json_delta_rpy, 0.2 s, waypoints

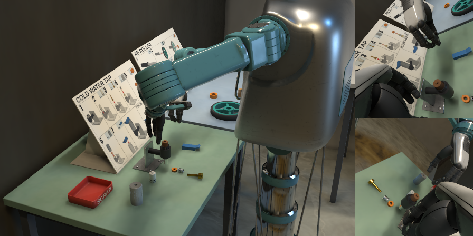R 375 25 149, 0 0 -100, -5 100 0, 0, tips 15 39 125, 21 52 126, 4 51 126. L 367 203 165, 0 0 -100, -72 69 0, 36, tips 15 -21 125, 21 -72 126, 5 -72 125. Base. Camera -300 1354 886, 41 -80 -44, -89 -45 -1

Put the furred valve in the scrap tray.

{"right": {"position": {"x": 0.0, "y": -9.0, "z": -2.0}, "rotation": {"roll": -0.1, "pitch": 0.1, "yaw": 0.0}, "thumb": {"thumb_x": 0.0, "thumb_y": 5.0, "thumb_z": -1.0}, "index": {"index_x": 0.0, "index_y": -4.0, "index_z": -1.0}, "middle": {"middle_x": 0.0, "middle_y": -2.0, "middle_z": -1.0}}, "left": {"position": {"x": 1.5, "y": -42.9, "z": -2.0}, "rotation": {"roll": 0.0, "pitch": 0.0, "yaw": -0.5}, "thumb": {"thumb_x": -0.3, "thumb_y": 0.5, "thumb_z": 0.0}, "index": {"index_x": 0.0, "index_y": -0.7, "index_z": 0.0}, "middle": {"middle_x": 0.0, "middle_y": 0.1, "middle_z": 0.0}}, "base": {"forward": 0.1, "left": 0.1, "turn_left": 0.0}}
